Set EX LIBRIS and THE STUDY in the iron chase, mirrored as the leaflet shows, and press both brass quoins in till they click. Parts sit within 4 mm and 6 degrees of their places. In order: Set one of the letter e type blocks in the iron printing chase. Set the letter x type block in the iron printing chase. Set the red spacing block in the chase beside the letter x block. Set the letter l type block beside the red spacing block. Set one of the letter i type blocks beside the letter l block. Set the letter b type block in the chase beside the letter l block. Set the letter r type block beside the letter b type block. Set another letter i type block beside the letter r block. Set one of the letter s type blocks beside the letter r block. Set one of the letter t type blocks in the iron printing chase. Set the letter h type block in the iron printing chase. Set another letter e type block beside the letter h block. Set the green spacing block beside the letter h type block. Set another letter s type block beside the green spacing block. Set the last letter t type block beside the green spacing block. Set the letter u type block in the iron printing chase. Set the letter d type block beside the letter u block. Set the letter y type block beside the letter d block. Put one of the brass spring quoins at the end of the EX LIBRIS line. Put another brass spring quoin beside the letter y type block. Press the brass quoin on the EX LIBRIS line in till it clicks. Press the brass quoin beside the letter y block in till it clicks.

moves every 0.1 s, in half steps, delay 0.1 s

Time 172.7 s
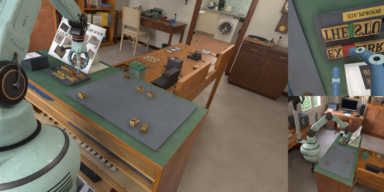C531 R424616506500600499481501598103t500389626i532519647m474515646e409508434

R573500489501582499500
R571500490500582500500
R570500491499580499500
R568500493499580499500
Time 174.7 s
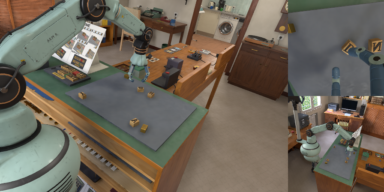C531 R508618495499600500527500404103t500389626i532519647m474515646e453524433

R520522498501508499500
R506510500
hold
hold
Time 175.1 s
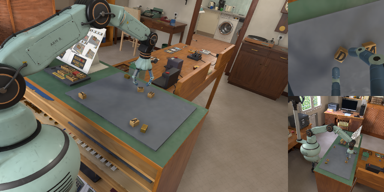C531 R512621494499600500520500402103t500389626i532519647m474515646e458530433

hold
Ri495498500m498501500
hold
Ri496498500
hold
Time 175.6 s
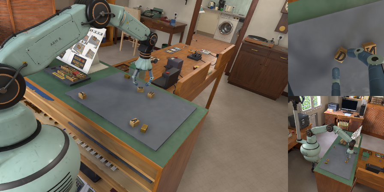C531 R512621494500600500520500402101t500389626i529517647m473515646e458530433

hold
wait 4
R500518500
R501534499
R500534500
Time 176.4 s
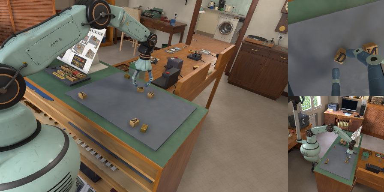C531 R512624494500600500520500402101t500389626i528516647m472516646e458530434

R500526500
R500514500
hold
hold
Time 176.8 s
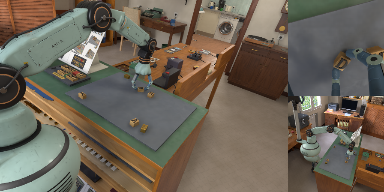C531 R512629494500600500520500402101t500389626i528516647m472516646e459533434

hold
Ri497498500m503499501
hold
Ri497498500m504498500
Ri496498500m504497500
Ri496498500
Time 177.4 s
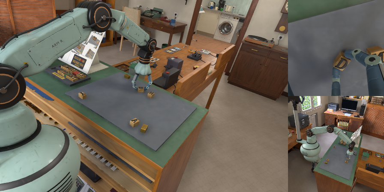C531 R512629494500600500520500402097t500389626i525515647m475515647e459533434

Ri496498500m504498499
Ri496497499m506498498
Ri495497499m507498498
Ri494497498m508499498
